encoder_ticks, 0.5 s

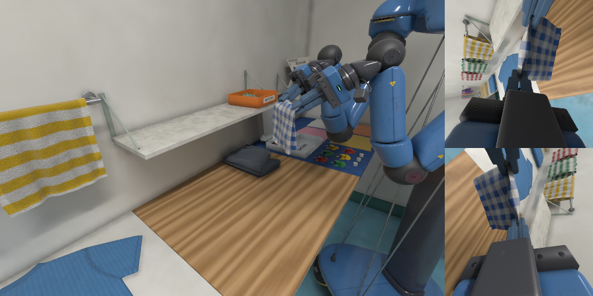R joints -19 24 141 1 -109 -79, 538 -55 1255, 78 29 -55, 57 0 82, 4. L joints -18 25 141 2 -109 -79, 538 57 1257, 78 -29 -55, -58 0 -82, 9. Torso joints 731. Base. Camera 798 629 1408, -6 -91 -41, -99 9 -6
1833,2325,3655,2061,809,1149,4,1838,2329,3654,2066,805,1149,9,731,0,0,2048

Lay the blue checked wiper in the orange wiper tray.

1833,2314,3656,2061,820,1149,4,1837,2319,3653,2065,816,1149,7,782,0,0,2048
